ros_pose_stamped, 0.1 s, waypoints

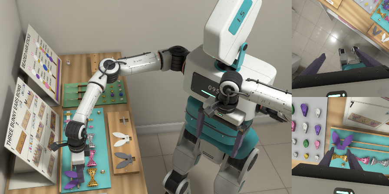R 592 -306 50, 0 0 -100, -66 -75 0, 53. L 347 136 358, 0 0 -100, 0 -100 0, 128. Base. Camera 1140 437 1235, -60 -47 -65, -64 77 4
right_pose: {position: {x: 0.5923, y: -0.3058, z: 0.0499}, orientation: {x: 0.937, y: -0.350, z: -0.002, w: 0.001}}
right_gripper: {position: 0.0528}
left_pose: {position: {x: 0.3470, y: 0.1361, z: 0.3583}, orientation: {x: 1.000, y: 0.000, z: 0.000, w: 0.000}}
left_gripper: {position: 0.1280}
base: {forward: 0.0000, left: 0.0000, turn_left: 0.000}

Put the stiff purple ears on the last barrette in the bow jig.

right_pose: {position: {x: 0.5917, y: -0.3063, z: 0.0403}, orientation: {x: 0.935, y: -0.354, z: 0.000, w: 0.001}}
base: {forward: 0.0001, left: 0.0000, turn_left: 0.000}
